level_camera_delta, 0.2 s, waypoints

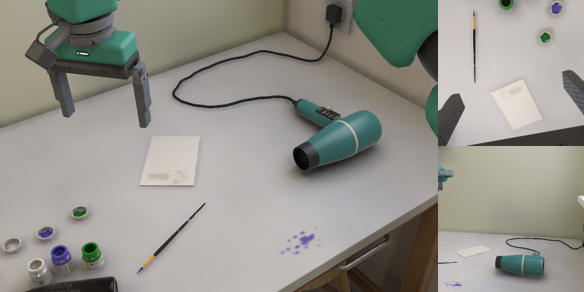R -179 410 611, 0 100 0, -96 0 27, 110. Camera 633, -2 62 79, 100 4 0

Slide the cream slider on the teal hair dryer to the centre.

R500500500500500500491
